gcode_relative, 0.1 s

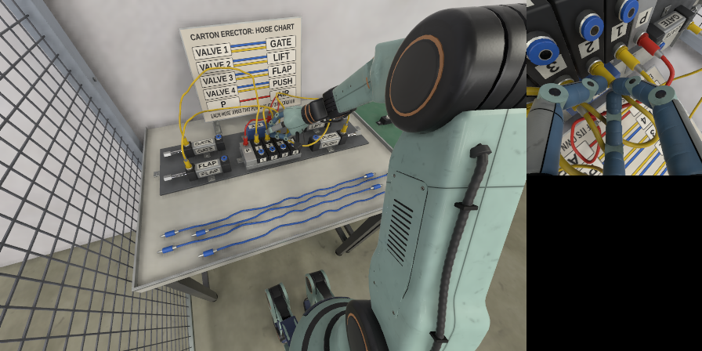R 562 6 105, 49 60 -63, 36 52 77, 6, tips 0 -17 147, 8 1 145, -7 3 144. Base. Head -17 53. Camera 52 188 553, 58 -18 -80, -29 -96 0

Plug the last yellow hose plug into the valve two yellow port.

G91 G1 X-1.8 Y-2.6 Z1.0 A0.0 B0.0 C0.0 S14.4
M100 (index) 5.0 4.0 2.0
M100 (middle) -6.0 2.0 2.0
